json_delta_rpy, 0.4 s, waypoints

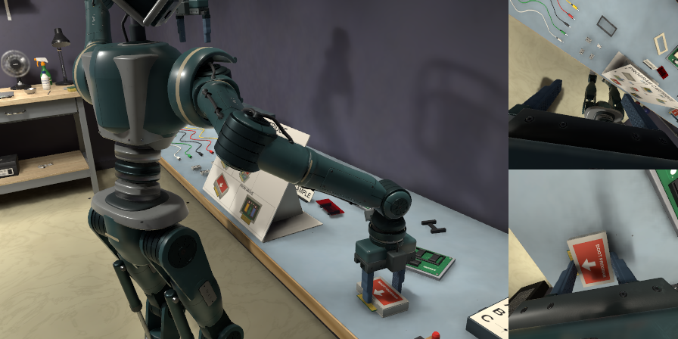R 90 -640 23, 1 2 -100, 88 -48 0, 59. L 374 184 483, 0 0 -100, 0 -100 0, 110. Base. Camera -640 -963 585, 70 63 -35, 66 -75 -5

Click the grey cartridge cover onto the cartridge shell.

{"right": {"position": {"x": 0.0, "y": 0.0, "z": 4.0}, "rotation": {"roll": -0.2, "pitch": 0.6, "yaw": 0.0}, "grip": 0.45}, "left": {"position": {"x": 0.1, "y": 0.1, "z": -0.8}}, "base": {"forward": -0.2, "left": -0.3, "turn_left": 0.0}}
